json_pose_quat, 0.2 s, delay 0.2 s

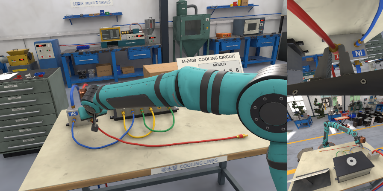R 829 497 941, 72 16 -68, -22 98 0, 14. Camera -12 447 1344, 91 -22 -36, -27 -96 -7
{"arm": {"position": [0.829, 0.497, 0.941], "rotation": [0.400, -0.102, 0.909, 0.045], "gripper": 0.014}}

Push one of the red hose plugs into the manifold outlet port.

{"arm": {"position": [0.887, 0.534, 0.911], "rotation": [0.406, 0.035, 0.913, -0.015], "gripper": 0.000}}
